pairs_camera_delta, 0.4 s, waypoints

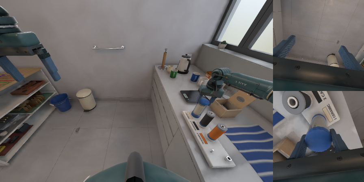R 445 76 605, 1 79 61, -95 -19 26, 56. L -321 -46 294, 0 79 62, -100 1 -1, 110. Base. Camera 599, 0 -79 -62

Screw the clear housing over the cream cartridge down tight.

R: position x=+0 y=+0 z=+0 rotation rx=+0.7 ry=+36.1 rz=+28.3 grip=-10 | L: position x=+0 y=+0 z=+0 | base forward=+0 left=+0 turn_left=+0.0
